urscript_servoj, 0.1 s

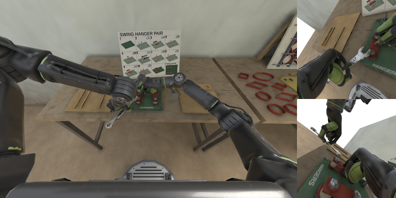R joints 54 27 -57 84 118 -50 -65, 491 44 43, 2 62 -79, 1 79 62, 0, tips 21 44 80, 17 51 125, 6 44 75, -10 40 66, -22 38 60. L joints 109 28 -111 127 80 -94 150, 375 117 44, -6 -15 -99, -60 -78 15, 4, tips 20 -33 107, 18 -58 108, 7 -45 62, -10 -43 56, -22 -42 51. Torso joints 329. Base. Head 0 50. Camera 97 -1 463, 64 0 -76, 0 -100 0
servoj([0.9466, 0.4737, -0.9913, 1.4604, 2.0649, -0.8784, -1.1283]) # right
rq_move(255) # right
set_thumb([0.021, 0.044, 0.080]) # right
set_index([0.017, 0.051, 0.125]) # right
set_middle([0.006, 0.044, 0.075]) # right
set_ring([-0.010, 0.040, 0.066]) # right
set_little([-0.022, 0.038, 0.060]) # right
servoj([1.9073, 0.4915, -1.9315, 2.2202, 1.4047, -1.6413, 2.6247]) # left
rq_move(244) # left
set_thumb([0.020, -0.033, 0.107]) # left
set_index([0.018, -0.058, 0.108]) # left
set_middle([0.007, -0.045, 0.062]) # left
set_ring([-0.010, -0.043, 0.056]) # left
set_little([-0.022, -0.042, 0.051]) # left
set_torso([0.329])
set_base([0.000, 0.000, 0.0000])
set_head([-0.0008, 0.8708])

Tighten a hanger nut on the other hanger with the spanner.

servoj([0.9394, 0.4666, -1.0008, 1.4482, 2.0558, -0.8775, -1.1360]) # right
set_index([0.016, 0.051, 0.124]) # right
set_middle([0.006, 0.043, 0.075]) # right
servoj([1.9026, 0.4707, -1.9238, 2.1993, 1.4113, -1.6435, 2.6244]) # left
rq_move(255) # left
set_thumb([0.022, -0.057, 0.091]) # left
set_index([0.023, -0.036, 0.092]) # left
set_middle([0.007, -0.044, 0.063]) # left
set_little([-0.022, -0.042, 0.050]) # left
set_base([0.000, 0.000, -0.0006])
